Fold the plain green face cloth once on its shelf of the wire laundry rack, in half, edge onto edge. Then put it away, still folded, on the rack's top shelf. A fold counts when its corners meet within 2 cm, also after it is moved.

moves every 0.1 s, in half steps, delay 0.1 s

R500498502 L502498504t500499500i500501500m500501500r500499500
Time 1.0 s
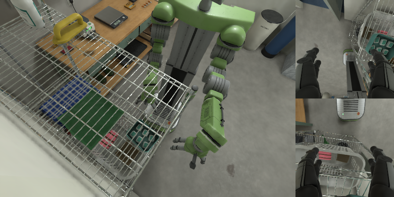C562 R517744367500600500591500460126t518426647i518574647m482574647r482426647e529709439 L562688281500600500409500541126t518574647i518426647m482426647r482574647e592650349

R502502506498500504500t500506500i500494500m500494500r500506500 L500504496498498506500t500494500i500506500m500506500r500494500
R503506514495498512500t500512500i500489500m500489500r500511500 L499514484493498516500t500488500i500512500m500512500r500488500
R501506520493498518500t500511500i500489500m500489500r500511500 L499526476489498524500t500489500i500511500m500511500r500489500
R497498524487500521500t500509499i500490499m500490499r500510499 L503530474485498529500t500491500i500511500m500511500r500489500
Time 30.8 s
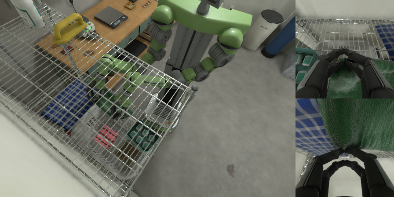C562 R428722365458575448581504441001t518492643i518509643m482505642r482495642e501725434 L468721336459571443419500558000t518503646i518495647m482491644r482508644e561706396

L502496500
hold
hold
R504496502
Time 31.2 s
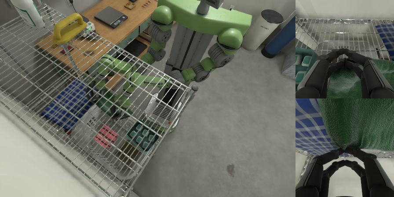C562 R428722365458574448581504441001t518492643i518509643m482505642r482495642e501725434 L468721335459571443419500558000t518503646i518495647m482491644r482508644e561706396

hold
hold
R504488504498498500500 L504488504498500502500
R506472508494498500500 L508474508496500504500
R511452516492496502500 L513458515492500506500
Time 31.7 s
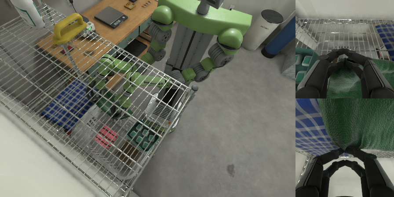C562 R428721365459574447581504442001t518492643i518509643m482505642r482495642e500725434 L468720336458570442419500558000t518503646i518495647m482491644r482508644e561706397

R519440525488494501500 L521444525490500508500
R533432535486490501500 L535434535488498507500
R544428546486488501500 L546428546486496509500
R552422542486488501500 L554422544484496509500
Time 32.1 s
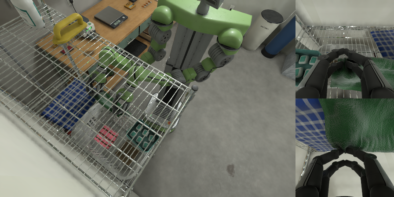C562 R432710369461569440584500445001t518492643i518509643m482505642r482495642e500723436 L471710340455564437419500558000t518503646i518495647m482491644r482508644e564708400

R557414530484486501500t501527482 L559414532482496509500
R557408514484486503500i500461471 L559408517482496509500r500461471
R556402502486488505500 L558406504484496509500
R556402496486490505500 L558404498486496509500
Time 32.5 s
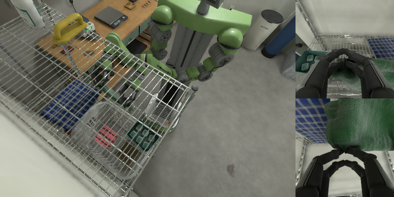C562 R443692376465561429588496453001t518492643i518509643m482505642r482495642e499720440 L483692347452552429417501556000t518503646i518495647m482491644r482508643e570709405

R558404496486490505500 L562404499486494509500
R564408507484490507500 L568408507486494507500
R571412519484492507500 L573412519486496507500
R575416527484494507500 L575416529490496506500
